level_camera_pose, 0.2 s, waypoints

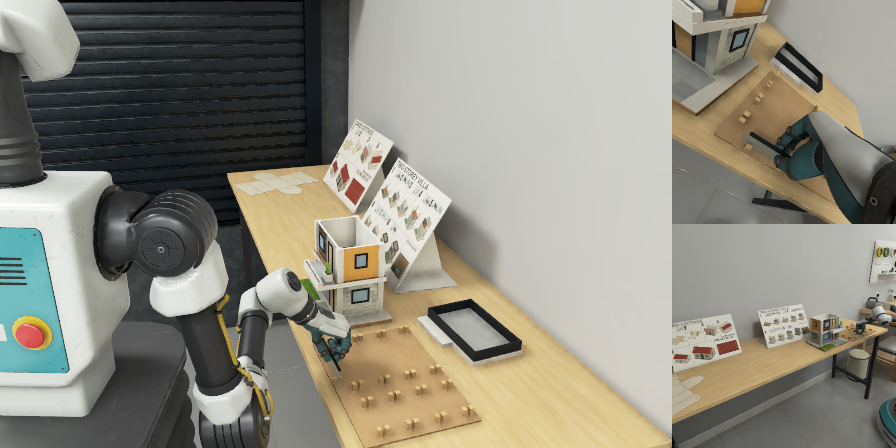R -8 748 1052, 3 100 1, 95 -3 31, 0, tips 15 38 124, 24 52 125, 7 52 125, -10 40 64, -22 39 58. Base. Camera 788, 0 38 92, 100 0 0
R498687513503600501595497531000t500500500i500500500m500500500r500500500l500500500 B500500500

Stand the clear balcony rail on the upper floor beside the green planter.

Rt501511497i499496499m499495498r500500497l501501497
